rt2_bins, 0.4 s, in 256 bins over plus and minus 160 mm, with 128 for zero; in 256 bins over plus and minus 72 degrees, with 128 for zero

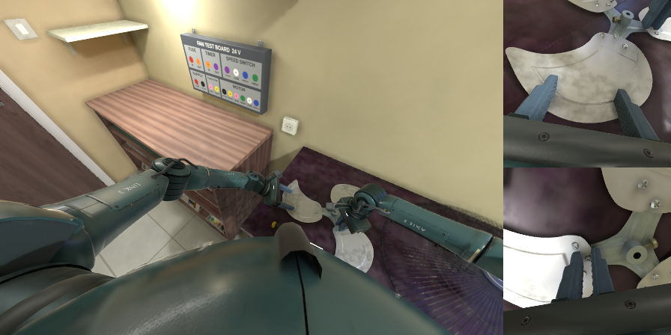R 423 -261 770, 1 1 -100, 94 33 1, 12. L 503 -68 767, 12 -82 -55, -99 -14 0, 72. Base. Head 11 49. Camera 103 16 1394, 65 13 -75, 20 -98 0

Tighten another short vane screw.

0 133 126 128 128 128 128 228 128 128 128 128 128 128 87 128 128 128 128 128
